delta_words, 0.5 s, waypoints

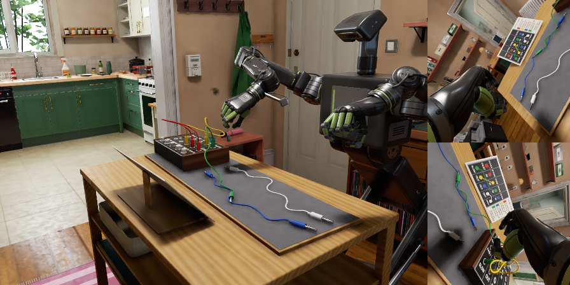R 45 285 1197, -48 86 16, -60 -19 -78, 13, tips 18 27 106, 17 67 108, 6 44 74, -10 40 67, -21 39 59. L 301 249 822, -33 90 -30, 94 34 0, 13, tips 17 -27 106, 17 -67 108, 6 -43 75, -10 -40 66, -22 -39 59. Base. Camera 450, -1 27 96, 100 3 0

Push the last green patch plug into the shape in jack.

R left 1 down 48 near 117 tipnear 24 cw 21 tipright 15t500500500i500501500m500500500r500500501l501500499 L right 0t500500500i500500500m500500500r500500500l500500500
